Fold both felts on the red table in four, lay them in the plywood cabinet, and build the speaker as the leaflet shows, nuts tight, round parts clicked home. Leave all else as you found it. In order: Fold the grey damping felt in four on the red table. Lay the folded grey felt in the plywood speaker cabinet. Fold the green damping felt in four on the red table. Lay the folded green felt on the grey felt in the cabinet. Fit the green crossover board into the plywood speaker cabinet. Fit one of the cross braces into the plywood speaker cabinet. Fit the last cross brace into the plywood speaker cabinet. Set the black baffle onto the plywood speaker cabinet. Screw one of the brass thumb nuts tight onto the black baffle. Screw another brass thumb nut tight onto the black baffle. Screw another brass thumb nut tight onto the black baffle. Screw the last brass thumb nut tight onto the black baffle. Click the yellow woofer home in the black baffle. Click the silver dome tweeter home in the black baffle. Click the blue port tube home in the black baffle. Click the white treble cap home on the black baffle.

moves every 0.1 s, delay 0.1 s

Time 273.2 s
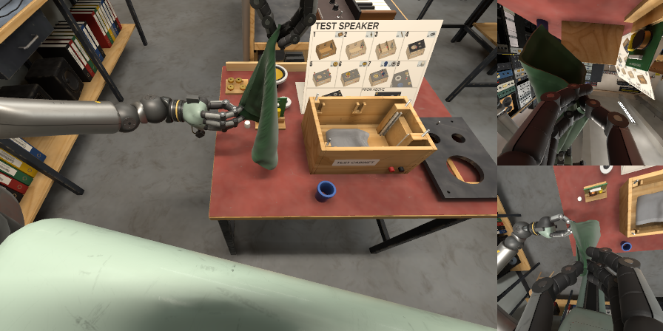C558 R512550347482598501598518490000t500497643i523518646m500512649r477517646e560477266 L493610359600503494506500600000t500506645i523508641m500489649r477502645e380563308

R504502496502495501500 L496495497500500506500
R505504493503492503500e515503502 L493492495501500508500
R507505492503490504500e520504504 L491490493501500511500
R508506492503489503500e520504503 L491490492501500512500
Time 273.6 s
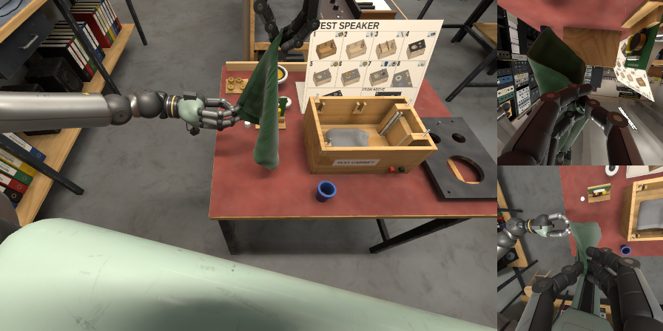C558 R513552345480598502598520500000t500497643i523518646m500512649r477517646e564477266 L490608358599513494506500600000t500505645i523508641m500489649r477504644e378558306

R507506492504489503500e520504503 L491489493501500512500
R507507492504489503500e520505503 L490490492500501512500
R507507493503489504500e520506503 L491489492501501512500r500502499
R507507492503489504500e520507503 L492489492501500513500
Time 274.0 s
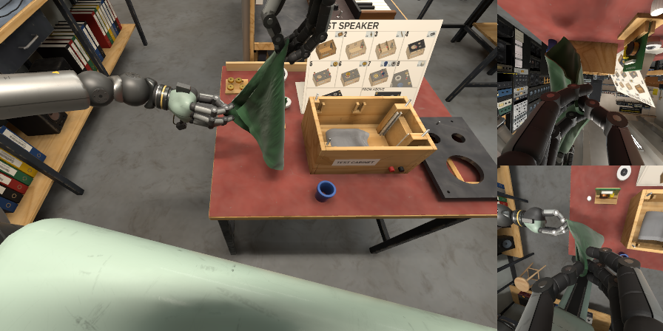C558 R516555343475597503595524517000t500497643i523518646m500512649r477517647e574478266 L486604355595530494506500600000t500505645i523508641m500489649r477507642e373551300

R507507492503489503500e518505501 L493489491501500513500
R507507492503489503500 L493489491501501512500
R507507492504489504500e517506500 L493489491501501512500
R507507492504489504500e520509501 L494489491500500512500
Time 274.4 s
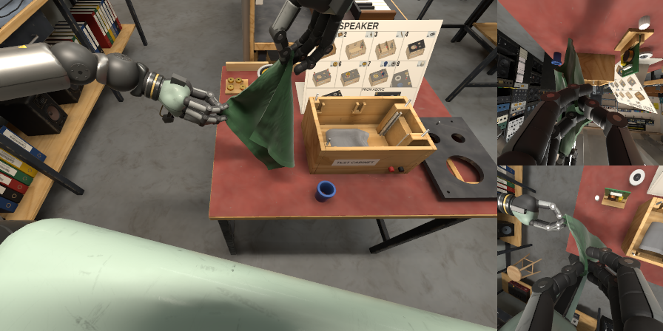C558 R518559340469595503590528534000t500497643i523518646m500512649r477517647e582480266 L482601352588547495506500600000t500504644i523508641m500488649r477507642e370546296

R508507491503489503500e518508501 L495489490500500512500
R508507492503489503500e514505500 L495489490501501512500
R507508491503489503500 L495489490501501512500
R507508491504490503500 L495488490501500512500
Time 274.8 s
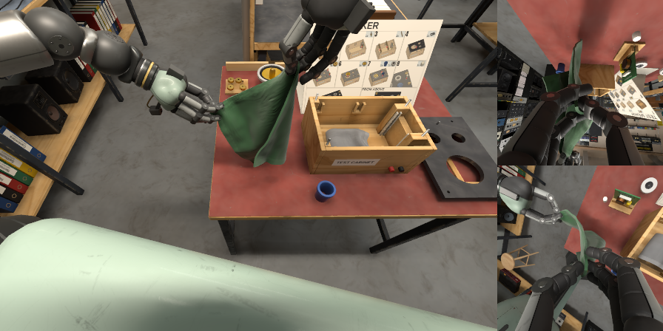C558 R521562337464593502581530550000t500497643i523518646m500512649r477517647e590483265 L479597348578562495506500600000t500504644i523508641m500488649r477507642e370542294

R507508492505491503500e515507498 L496488489501500512500
R507507491505491502500e517509500 L497489489501500512500
R508507491504491502500 L497489489501500513500
R508508491504491502500 L496488489501500513500
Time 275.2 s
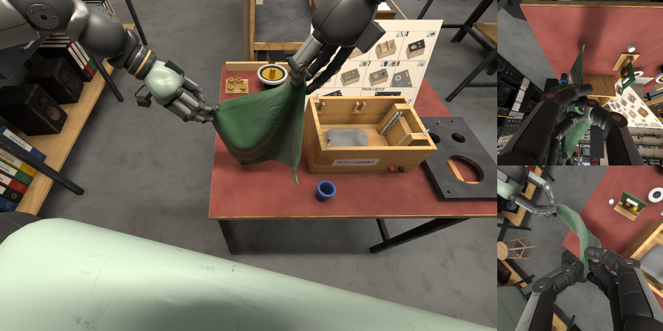C558 R523566334460592503572529563000t500497643i523518646m500513649r477517647e597486264 L476592344566575496506500600000t500504644i523508641m500488649r477507642e371537295

R507509491505491502500 L496488488500500512500e510478506
R507508491505491502500 L496488487500501512500
R507508491504492502500 L497488487501501513500
R507508491504491502500 L498488487501500513500
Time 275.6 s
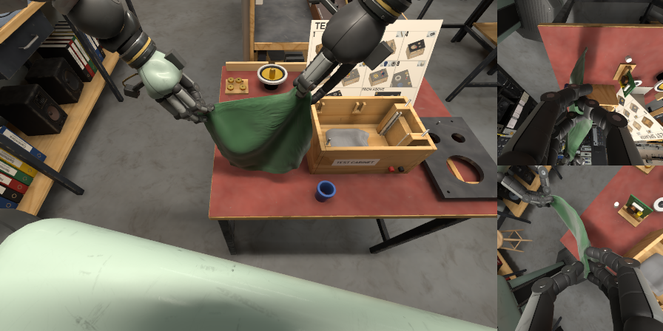C558 R526570330457590504562527574000t500497643i523518646m500513649r477517647e602487262 L474588339551586497506500600000t500504644i523508641m500488649r477507642e375529297

R508509491505491502500 L498488487501500512500
R508508491505491503500e515510497 L498487487500500512500
R507508490504491503500e517513499 L498487486500500512500
R508509490504491502500e514511499 L498488485501500512500
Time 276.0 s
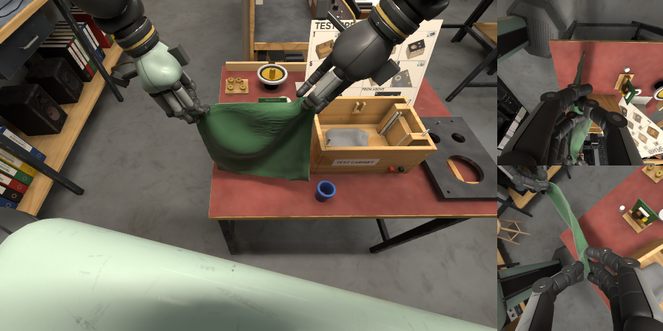C558 R529574327453588504550523583000t500497643i523518646m500513649r477517647e607490260 L473583333534594498506500600000t500504644i523508641m500488649r477507642e381519300

R508509490505492501500 L499488486501500512500
R505507492504493501500 L499490488500500510500e519476502
R504504494502495501500 L499493491500500507500e515480499
R502502496501497501500 L499496495
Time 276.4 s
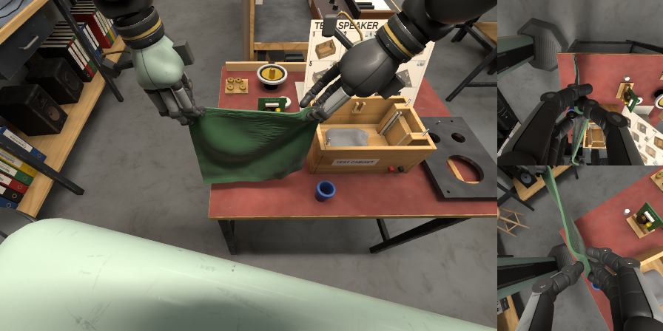C558 R531577324451587503540519590000t500498643i523518646m500513650r477517647e612493258 L471578328519598499506500600000t500504644i523508641m500488649r477507642e388509301

L500498498500500501500
hold
hold
hold
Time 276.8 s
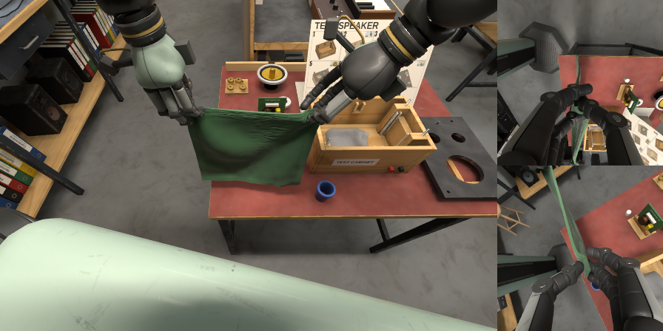C558 R532578323450587503538519591000t500498643i523518646m500513650r477517647e613494257 L471578328517598499506500600000t500504644i523508641m500488649r477507642e390506300

hold
hold
hold
hold
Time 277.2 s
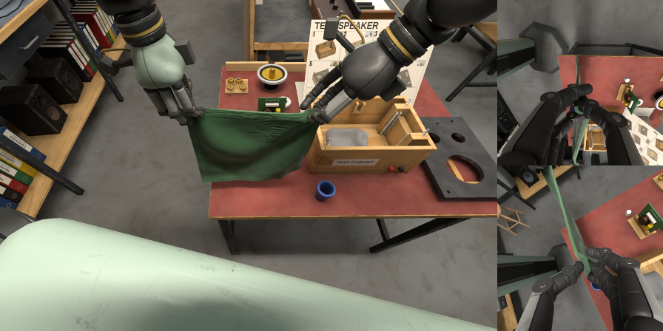C558 R532578323450587503538519591000t500498643i523518646m500513650r477517647e613494258 L471578328517598499506500600000t500504644i523508641m500488649r477507642e390506300

hold
hold
hold
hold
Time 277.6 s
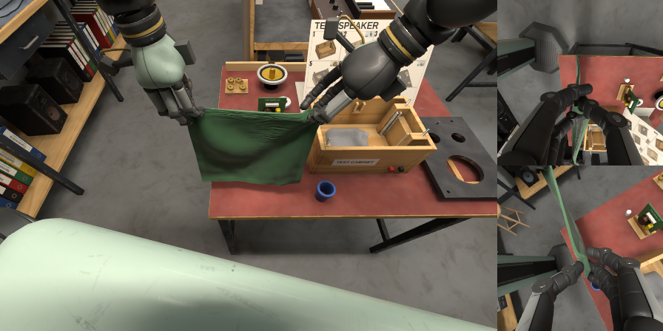C558 R532578323450587503538519591000t500498643i523518646m500513650r477517647e613494257 L471578328517598499506500600000t500504644i523508641m500488649r477507642e390506300

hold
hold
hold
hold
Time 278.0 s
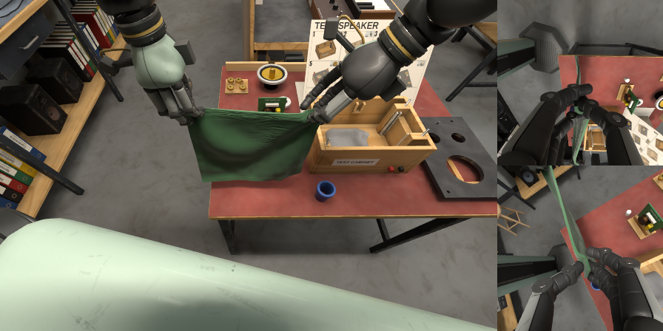C558 R532578323450587503538519591000t500498643i523518646m500513650r477517647e613494257 L471578328517598499506500600000t500504644i523508641m500488649r477507642e390506300

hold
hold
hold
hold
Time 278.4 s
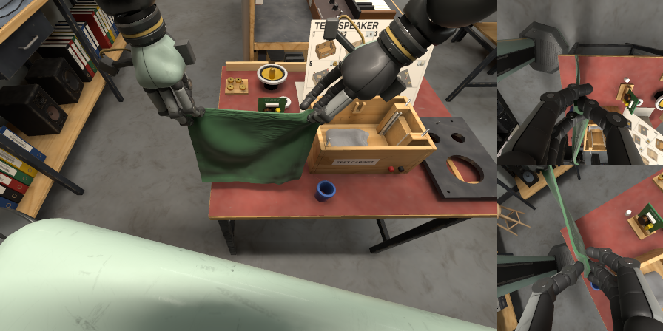C558 R532578323450587503538519591000t500498643i523518646m500513650r477517647e613494257 L471578328517598499506500600000t500504644i523508641m500488649r477507642e390506300

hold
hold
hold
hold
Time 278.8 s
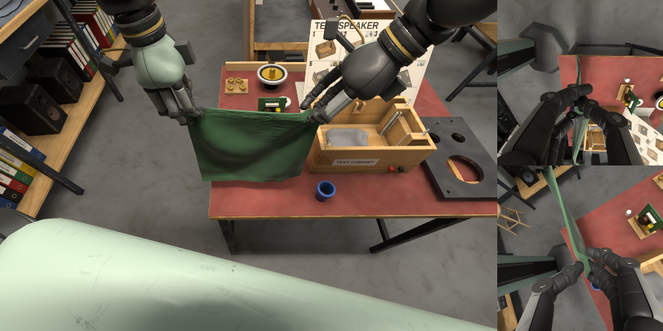C558 R532578323450587503538519591000t500498643i523518646m500513650r477517647e613494257 L471578328517598499506500600000t500504644i523508641m500488649r477507642e390506300

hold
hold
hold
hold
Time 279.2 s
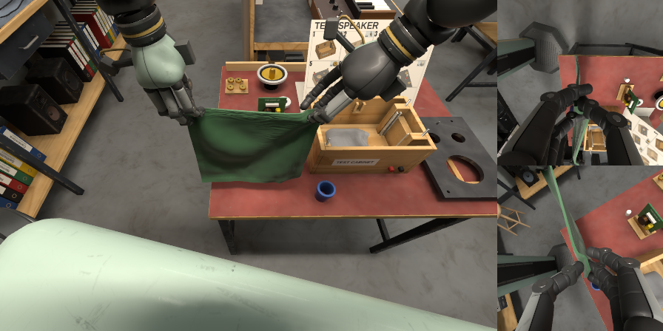C558 R532578323450587503538519591000t500498643i523518646m500513650r477517647e613494257 L471578328517598499506500600000t500504644i523508641m500488649r477507642e390506300

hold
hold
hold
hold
